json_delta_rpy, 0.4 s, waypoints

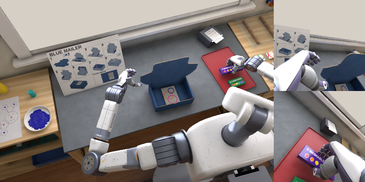R 557 -408 57, 0 0 -100, 100 8 0, 40, tips 15 19 124, 21 74 126, 4 74 125, -13 73 122, -28 72 110. L 536 218 227, 12 -76 -64, -99 -16 0, 67, tips 15 -6 124, 21 -88 125, 4 -88 125, -12 -88 121, -27 -90 109. Base. Camera -97 369 1349, 44 -11 -89, -24 -97 0

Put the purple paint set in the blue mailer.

{"right": {"position": {"x": -23.0, "y": 52.6, "z": 63.5}, "rotation": {"roll": 0.0, "pitch": -0.1, "yaw": -0.6}, "grip": 0.25, "thumb": {"thumb_x": 1.1, "thumb_y": 18.2, "thumb_z": -4.0}, "index": {"index_x": -0.9, "index_y": -12.3, "index_z": -2.9}, "middle": {"middle_x": 0.0, "middle_y": -5.0, "middle_z": -1.0}, "ring": {"ring_x": 0.1, "ring_y": -3.3, "ring_z": -1.0}, "little": {"little_x": 0.0, "little_y": -2.0, "little_z": 0.0}}, "left": {"position": {"x": -0.5, "y": 0.4, "z": 0.2}, "thumb": {"thumb_x": 0.1, "thumb_y": -0.1, "thumb_z": 0.0}, "index": {"index_x": -0.2, "index_y": -0.6, "index_z": 0.0}, "middle": {"middle_x": 0.1, "middle_y": -0.1, "middle_z": 0.5}, "ring": {"ring_x": 0.1, "ring_y": 0.3, "ring_z": 0.0}, "little": {"little_x": 0.0, "little_y": 0.0, "little_z": 0.1}}}
